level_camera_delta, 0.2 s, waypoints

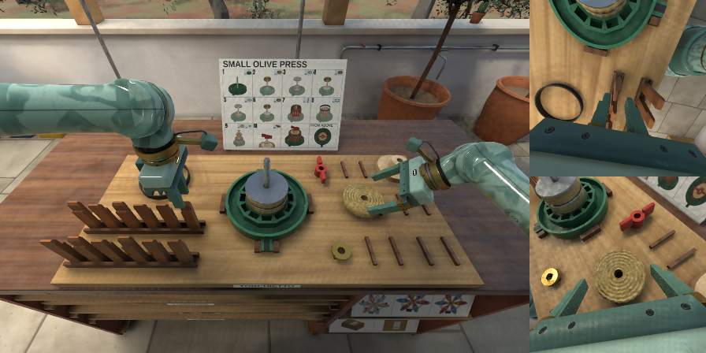R 289 463 361, -60 77 24, 38 0 92, 110. L -180 385 290, 0 100 -1, 0 -1 -100, 26. Base. Head 0 48. Camera 553, 0 74 67, 100 0 0

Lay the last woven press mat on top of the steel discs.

R500519500500500500500 L500500500 B500500500
